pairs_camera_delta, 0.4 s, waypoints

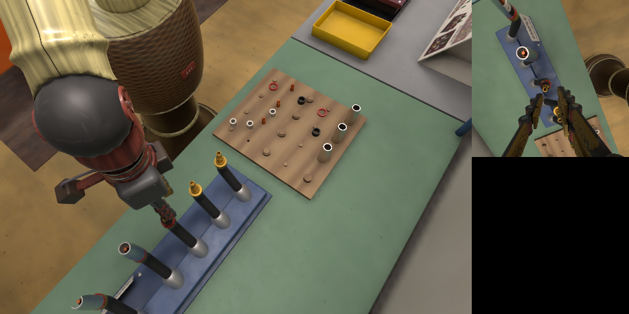R -128 81 534, 5 44 90, -49 -77 40, 30. Camera 711, -5 -44 -90

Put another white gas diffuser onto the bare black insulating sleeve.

position x=+56 y=-134 z=+58 rotation rx=+0.2 ry=+0.2 rz=+0.5 grip=-3
